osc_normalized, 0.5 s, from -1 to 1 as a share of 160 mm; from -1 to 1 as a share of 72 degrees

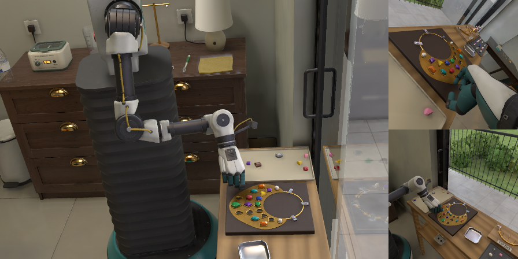R 311 -456 31, -1 0 -100, 12 -99 0, 11, tips 18 28 107, 17 65 108, 6 44 74, -10 40 66, -22 39 59. Base. Camera 147 -1714 1086, 3 84 -54, 99 -10 -10

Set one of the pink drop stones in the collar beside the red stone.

[0.106, 0.343, -0.093, 0.003, -0.004, 0.282, 0.78, 0.000, 0.000, 0.000, 0.000, 0.000, 0.000, 0.000, 0.000, 0.000, 0.000, 0.000, 0.000, 0.000, 0.000, 0.000, 0.000, 0.000, 0.000]
